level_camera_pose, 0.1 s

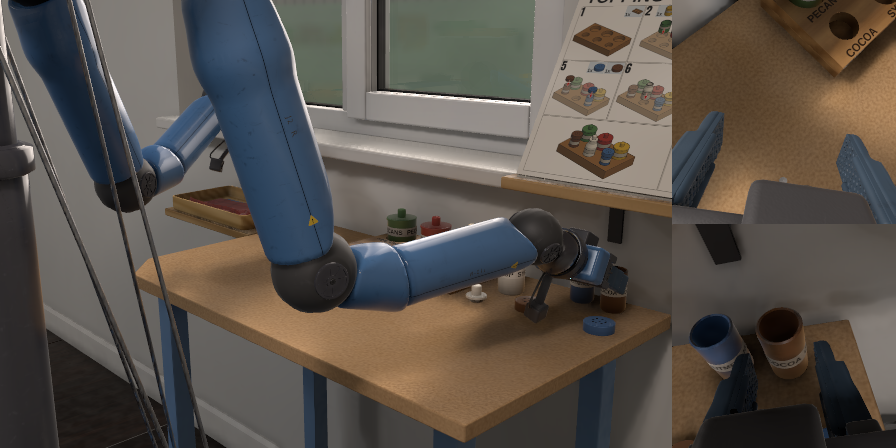R 398 387 1146, 64 47 61, 69 0 -72, 45. L -89 325 1525, 61 79 -12, -19 0 -98, 88. Base. Camera 447, 0 25 97, 100 1 0
R599597536564547561569500428045 L478581631561579488481500402088 B500500500

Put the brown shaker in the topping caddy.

R603597540
